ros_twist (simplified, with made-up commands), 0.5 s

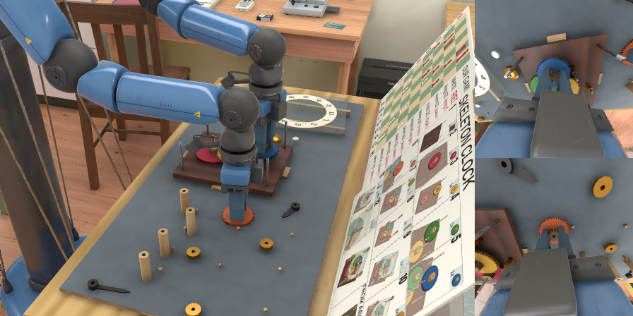R 574 -213 27, 0 0 -100, 17 -98 0, 20. L 572 -29 67, -1 -1 -100, -34 -94 1, 19. Base. Camera 822 -965 685, -26 79 -56, 95 31 0

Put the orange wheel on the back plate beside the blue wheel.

right_twist: {linear: {x: 0.000, y: 0.000, z: 0.010}, angular: {x: 0.00, y: 0.00, z: 0.00}}
right_gripper: {position: 0.000}
left_twist: {linear: {x: 0.000, y: 0.000, z: 0.008}, angular: {x: 0.00, y: 0.00, z: -0.02}}
left_gripper: {position: 0.030}
cmd_vel: {linear: {x: 0.000, y: 0.000}, angular: {z: 0.000}}
